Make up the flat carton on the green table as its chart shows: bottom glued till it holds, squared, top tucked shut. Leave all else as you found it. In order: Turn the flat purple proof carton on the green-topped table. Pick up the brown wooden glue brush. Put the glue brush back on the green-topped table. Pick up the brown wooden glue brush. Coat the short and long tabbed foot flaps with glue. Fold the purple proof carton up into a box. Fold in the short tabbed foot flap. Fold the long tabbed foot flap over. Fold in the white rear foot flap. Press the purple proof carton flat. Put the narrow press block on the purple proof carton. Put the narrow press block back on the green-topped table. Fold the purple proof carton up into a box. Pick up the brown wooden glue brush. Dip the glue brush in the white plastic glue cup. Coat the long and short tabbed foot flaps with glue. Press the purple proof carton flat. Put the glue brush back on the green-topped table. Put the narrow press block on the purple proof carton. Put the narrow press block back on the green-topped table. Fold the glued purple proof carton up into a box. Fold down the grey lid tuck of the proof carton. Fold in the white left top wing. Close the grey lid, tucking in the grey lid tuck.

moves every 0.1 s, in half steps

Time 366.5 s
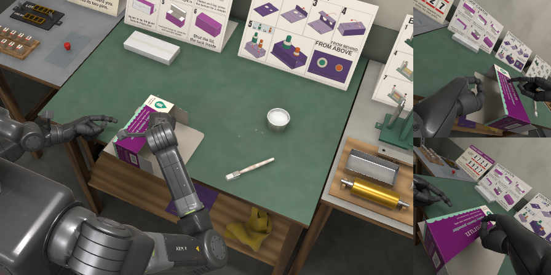C554 R470774447489598516500484599000t532578595i529610622m505540564r490538559l478537554e506760349 L431780450590538478482485403000t533422594i529390622m505460564r490462559l478463554e322769392

L461532459518476483500
Ri499496502 L471540456527482478500
R502508499i499495502 L475542456531484477500
L480542461531486477500
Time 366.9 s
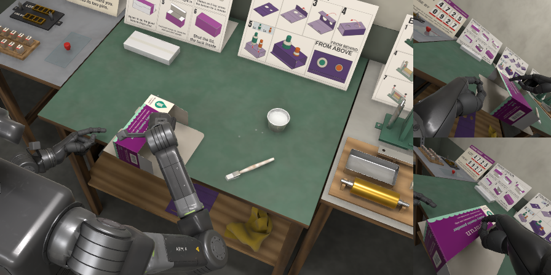C554 R470774447489598516500484599000t532578595i529611622m505540564r490538559l478537554e506760349 L425787442596527495493504400000t533422594i529390622m505460564r490462559l478463554e318769374

Ri499493502 L480542461533486476500
L480540463533486476500
Ri499494502 L480538463533486476500
Ri499495501 L484536466533488476500e520512486
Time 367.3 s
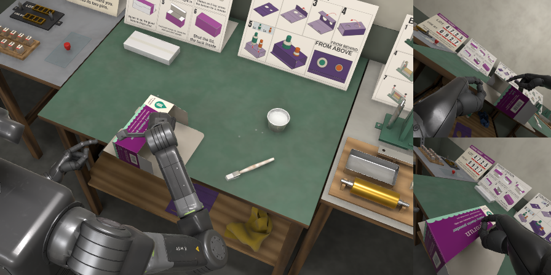C554 R470774447489598516500483599000t532578595i529610622m505540564r490538559l478537554e506760349 L421794436599511508505526404000t533422594i529390622m505460564r490462559l478463554e315768370

L486532469532488478500e530516488
L492522479520492486500e523512493
Ri499494502 Le511504499
L500500500501500497500
